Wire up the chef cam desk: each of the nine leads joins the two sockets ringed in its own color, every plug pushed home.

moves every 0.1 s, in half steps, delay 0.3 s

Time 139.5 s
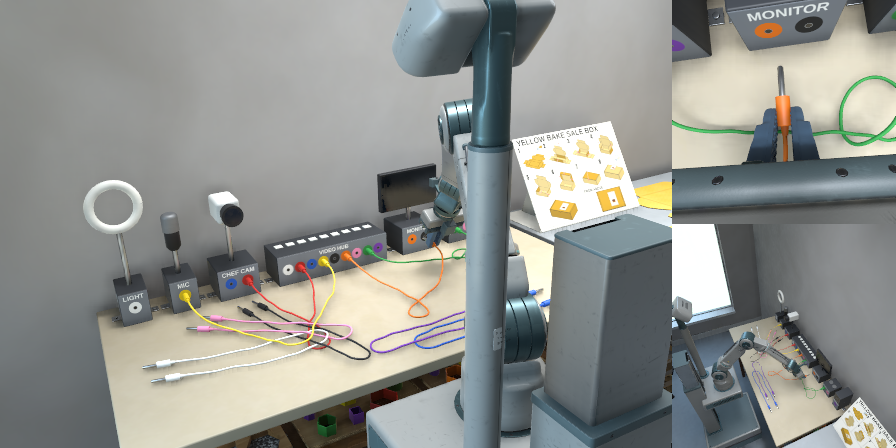C521 R555662625480587545591500541012e560560528

hold
hold
R500500500
hold
R498500502502498502500
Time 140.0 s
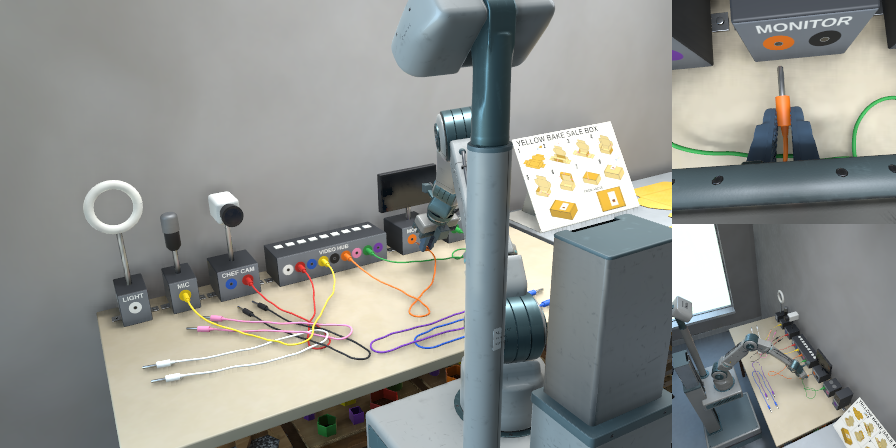C521 R553664628479587545591500542012e559562531

R497498508
R496496513
R492496517
R492498515
R496500513
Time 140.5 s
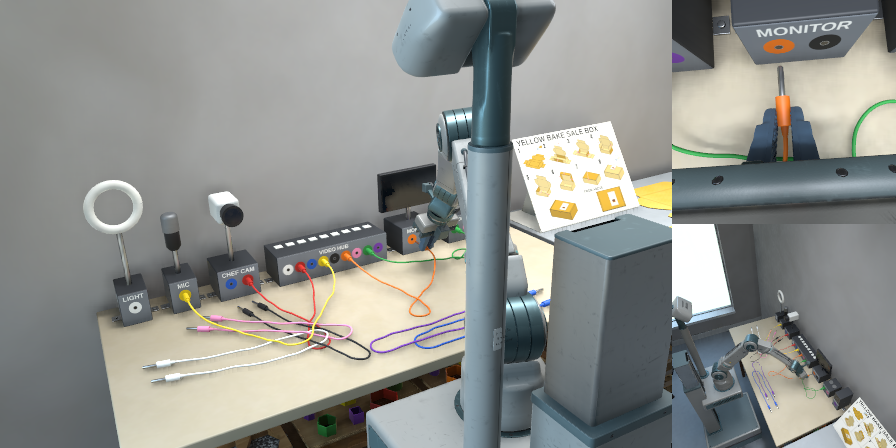C521 R552664630478586546590500543012e559563531

R495500511
R495498511
R494500513
R492500515
R490500518
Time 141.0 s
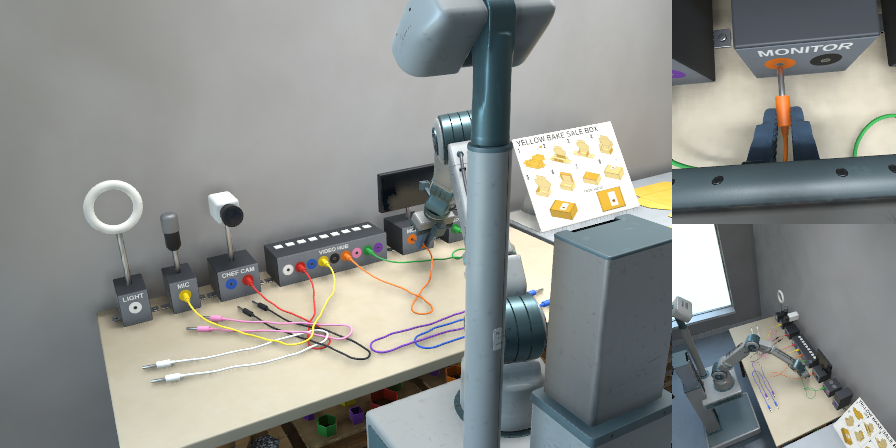C521 R551664634478586546590500543012e558565533

R491500520
R487498524
R488500526
R488498526
R484498533
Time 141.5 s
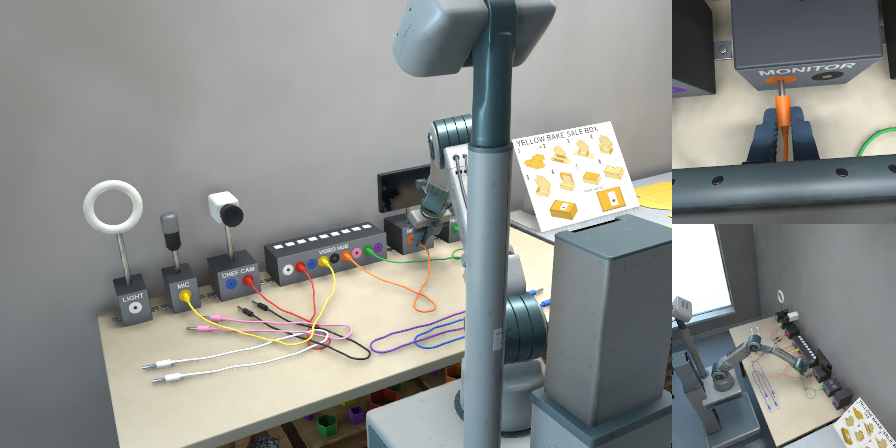C521 R549664638478587545590501543012e556568536

R485500535
R488500526
R489498524
hold
R492498517
